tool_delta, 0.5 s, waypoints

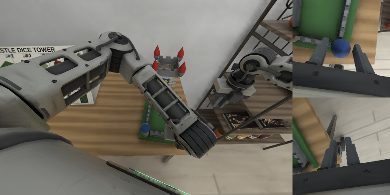R 304 388 261, 0 100 0, 99 -1 -15, 18. L 118 430 159, 5 91 41, 99 1 -15, 50. Base. Head 20 53. Camera 521, 0 79 61, 100 0 0

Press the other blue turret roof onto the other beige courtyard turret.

R500500500 L546463462 B500500500 E499500
